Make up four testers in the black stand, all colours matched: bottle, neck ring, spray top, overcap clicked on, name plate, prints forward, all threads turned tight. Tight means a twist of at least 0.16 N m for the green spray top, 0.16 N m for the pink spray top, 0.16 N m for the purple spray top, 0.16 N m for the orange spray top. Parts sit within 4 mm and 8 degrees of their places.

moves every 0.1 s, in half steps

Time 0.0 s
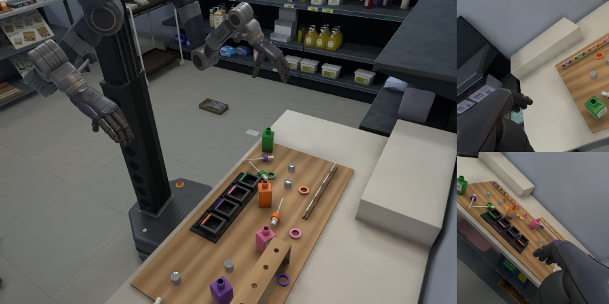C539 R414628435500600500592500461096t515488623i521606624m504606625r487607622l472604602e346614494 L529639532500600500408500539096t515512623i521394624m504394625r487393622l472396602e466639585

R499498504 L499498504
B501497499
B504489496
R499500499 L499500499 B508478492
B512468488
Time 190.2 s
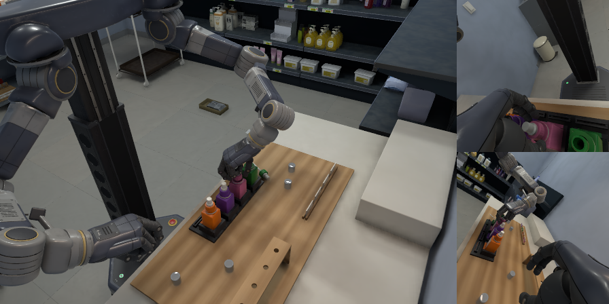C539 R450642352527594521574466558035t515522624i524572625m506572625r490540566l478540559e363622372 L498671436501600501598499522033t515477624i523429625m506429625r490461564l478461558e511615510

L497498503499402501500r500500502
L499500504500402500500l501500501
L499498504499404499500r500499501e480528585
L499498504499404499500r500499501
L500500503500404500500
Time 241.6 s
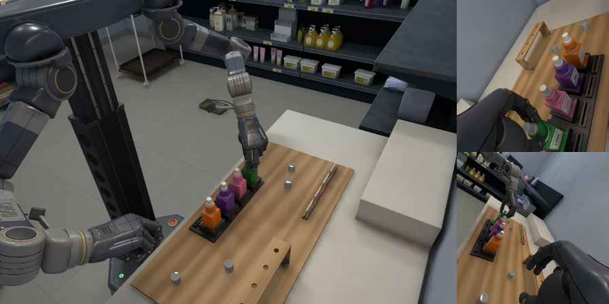C539 R450642352527594521574466558035t515522624i524572625m506572625r490540566l478540559e364622372 L507670451501600502478499598019t516471624i524437626m506436625r490458557l479459552e500621554

L503500503499584501500t500486496r499499499
L501500501499586501500t500484495i498509497m500508497
L500500503499590501500t500481494i498510497m500509497l500499500
L500500503499594501500t500480494i498511497
L500500500501596501500
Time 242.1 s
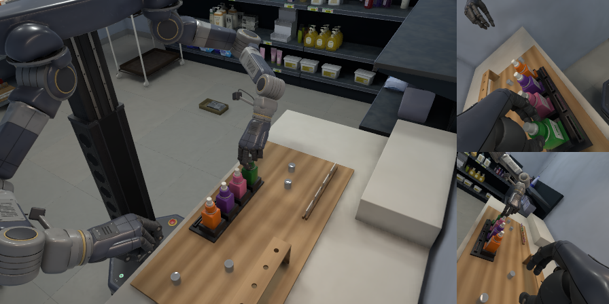C539 R450642352527594521574466558035t515522624i524572625m506572625r490540566l478540559e364622372 L508670451501600500558500581019t516471624i523437625m506437625r490458556l478458551e508614545

L500500500501596501500
L499500501501598501500t500481494i499510497r500499500e526476404
L499500501500598500500t500482495
L499500501500598500500t500483495m500508497e512470398
L499498501501598499500t500484495i498509497
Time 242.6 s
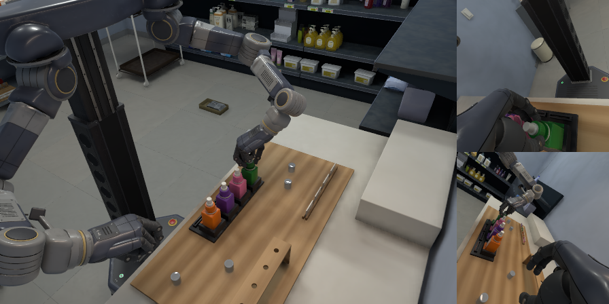C539 R450642352527594521574466558035t515522624i524572625m506572625r490540566l478540559e363622372 L508670451500600499600500503019t516471624i524437625m506436625r490457556l478458551e515608520

L499500501501596499500
L499500501501590499500t499485495i499508497m500507497e494476419
L500498503501572499500
L500498503500550500500t500484495
L500498503500526500500t500482495i498509498m500508497
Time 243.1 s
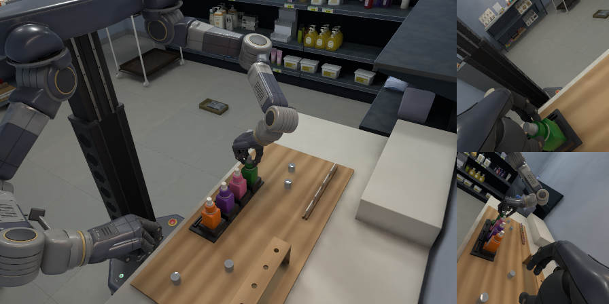C539 R450642352527594521574466558035t515522624i524572625m506572625r490540566l478540559e363622372 L508670450499600499576500435019t515471624i524438625m506436625r490457556l478458551e514603503

Lt501481494i498509497m500509497
hold
Lt501482494
Lt500488497i499506499m500506498
Lt500497500i500501500m500501500
Lt500501500i500499500m500499500
